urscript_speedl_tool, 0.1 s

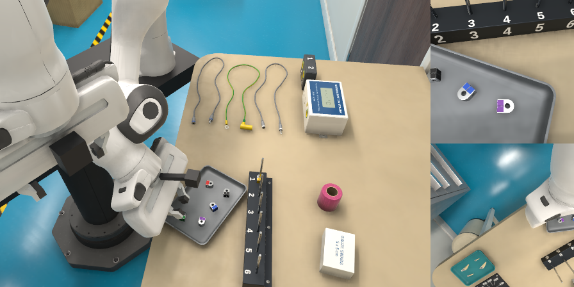R -193 380 292, 0 100 0, 67 0 74, 80. L -73 670 415, 60 79 -15, -25 0 -97, 25. Camera 725, 0 75 66, 100 0 0

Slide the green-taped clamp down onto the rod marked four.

speedl(in_tool([0.000, 0.000, 0.000, 0.00, 0.00, 0.00]), a=5) # right
rq_move(0) # right
speedl(in_tool([-0.026, -0.001, 0.044, 0.00, 0.00, 0.00]), a=5) # left
rq_move(177) # left
